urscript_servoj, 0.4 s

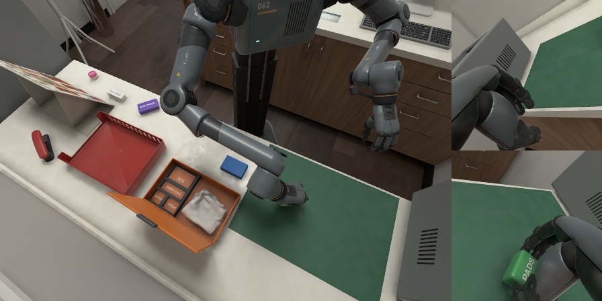R joints 44 42 -50 88 82 -57 -44, 600 -84 44, 7 0 -100, 17 99 1, 44, tips 17 16 123, 26 76 125, 6 76 125, -13 40 60. L joints -3 60 -26 134 14 -60 53, 498 227 128, 18 -2 -98, -98 9 -18, 27, tips 17 -25 123, 25 -68 124, 6 -69 125, -15 -69 121. Torso joints 797. Base. Camera 747 -298 800, -45 5 -89, 22 97 -5
servoj([0.7656, 0.7316, -0.8794, 1.5311, 1.4257, -0.9863, -0.7604]) # right
rq_move(138) # right
set_thumb([0.017, 0.016, 0.123]) # right
set_index([0.026, 0.076, 0.125]) # right
set_middle([0.006, 0.076, 0.125]) # right
set_ring([-0.013, 0.040, 0.060]) # right
servoj([-0.0494, 1.0440, -0.4524, 2.3467, 0.2391, -1.0438, 0.9169]) # left
rq_move(183) # left
set_thumb([0.017, -0.025, 0.123]) # left
set_index([0.025, -0.068, 0.124]) # left
set_middle([0.006, -0.069, 0.125]) # left
set_ring([-0.015, -0.069, 0.121]) # left
set_torso([0.797])
set_base([0.000, 0.000, 0.0000])

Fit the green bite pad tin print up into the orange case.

servoj([0.7790, 0.7582, -0.8597, 1.5765, 1.4337, -1.0179, -0.7251]) # right
rq_move(178) # right
set_thumb([0.018, 0.031, 0.121]) # right
set_index([0.025, 0.068, 0.124]) # right
set_middle([0.006, 0.067, 0.123]) # right
set_ring([-0.013, 0.041, 0.058]) # right
rq_move(182) # left
set_index([0.026, -0.068, 0.124]) # left
set_middle([0.006, -0.068, 0.124]) # left
set_ring([-0.015, -0.068, 0.121]) # left
set_base([0.000, 0.000, -0.0001])
